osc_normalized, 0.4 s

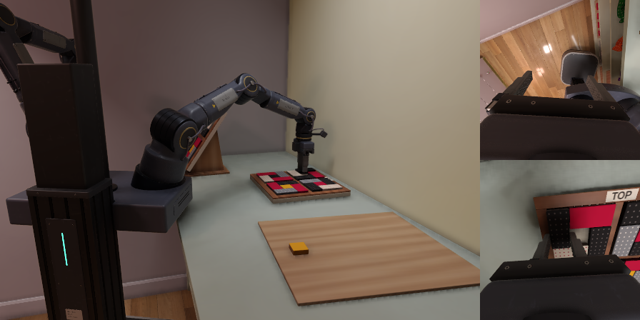R 502 -611 46, 0 0 -100, -93 -37 0, 38. L 341 286 314, 0 0 -100, 0 -100 0, 110. Base. Camera -914 -536 436, 96 13 -25, 13 -99 -1

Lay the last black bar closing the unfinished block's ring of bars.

[-0.004, -0.001, -0.033, 0.000, 0.000, 0.000, 0.41, 0.000, 0.000, 0.000, 0.000, 0.000, 0.000, -1.00, 0.000, 0.000, 0.000]
